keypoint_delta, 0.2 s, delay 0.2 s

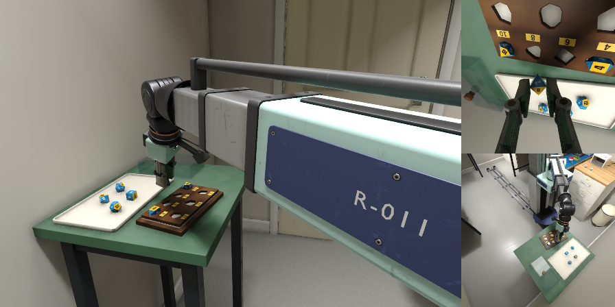R -168 257 617, -18 90 40, -38 31 -87, 21. Base. Camera 337, -1 31 95, 100 2 0

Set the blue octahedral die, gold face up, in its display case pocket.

R524514523516524455495500492 B500500500
